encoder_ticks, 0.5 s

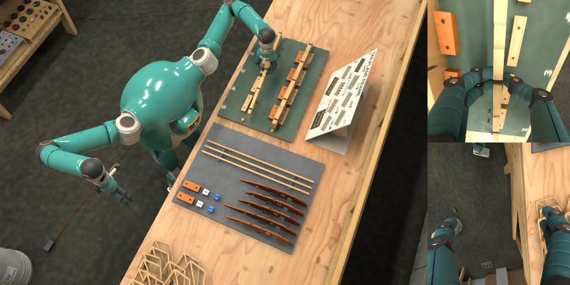R joints 101 131 -57 118 125 -111 10, 225 -455 236, 4 3 -100, 98 18 5, 126, tips 0 -75 146, 12 74 147, -12 74 147. L joints 123 137 -95 133 -74 100 -137, 226 463 109, 4 1 -100, -93 -37 -4, 7, tips 0 11 145, 12 -13 146, -12 -12 146. Torso joints 466. Base. Camera 930 -514 1681, -35 29 -89, 72 69 -6
3200,3540,1399,3390,3474,790,2158,126,0,-75,146,12,74,147,-12,74,147,3452,3610,964,3557,1207,3185,485,7,0,11,145,12,-13,146,-12,-12,146,466,0,0,2048

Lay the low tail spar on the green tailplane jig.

3200,3540,1398,3390,3474,790,2158,126,0,-75,146,12,74,147,-12,74,147,3409,3650,935,3566,1170,3135,399,0,0,-9,135,12,3,139,-12,5,139,466,0,0,2048
